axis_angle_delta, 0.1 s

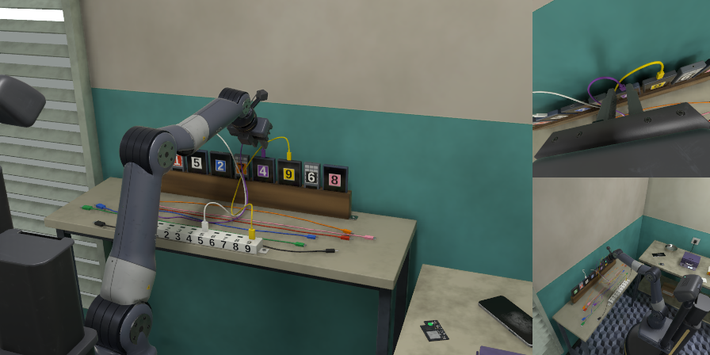R 693 -88 1054, 70 -3 -71, -8 -100 -3, 20. Base. Camera -868 -686 1639, 87 32 -38, 34 -94 -2

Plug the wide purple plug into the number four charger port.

position: -0.4 0.7 4.0; rotation: 0.77 0.24 -0.60 8.1; gripper: 0.7
